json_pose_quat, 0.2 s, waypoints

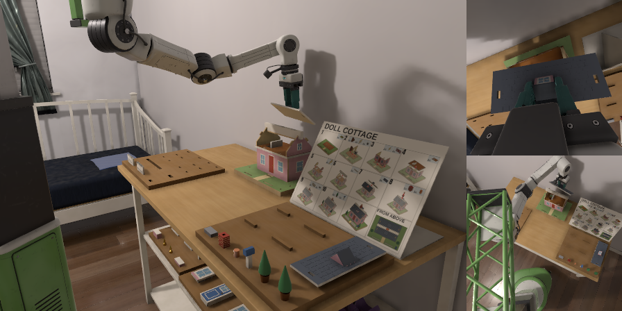R 810 -408 1097, 6 -7 -100, -68 -74 1, 39. Base. Camera -511 -815 1314, 85 43 -29, 44 -90 -3
{"arm": {"position": [0.810, -0.408, 1.097], "rotation": [0.021, 0.931, -0.362, 0.043], "gripper": 0.039}, "base": [0.000, 0.000, 0.000]}

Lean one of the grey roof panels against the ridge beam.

{"arm": {"position": [0.844, -0.404, 1.068], "rotation": [0.007, 0.953, -0.301, 0.018], "gripper": 0.029}}
